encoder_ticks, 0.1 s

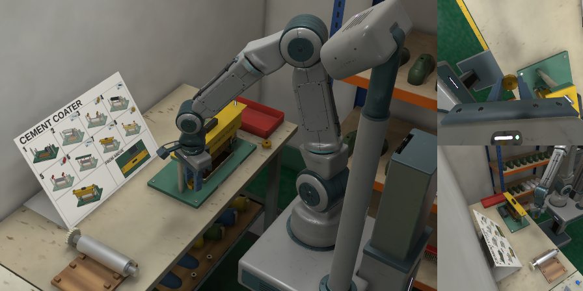R joints 12 10 33 131 -9 41 -46, 393 110 140, 0 0 -100, 96 -29 0, 31. Torso joints 484. Base. Camera -352 1030 1208, 46 -64 -62, -81 -59 1
2184,2163,2420,3537,1950,2513,1523,31,484,0,0,2048

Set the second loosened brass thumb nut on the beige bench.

2126,2244,2376,3576,1862,2406,1648,23,484,0,0,2048
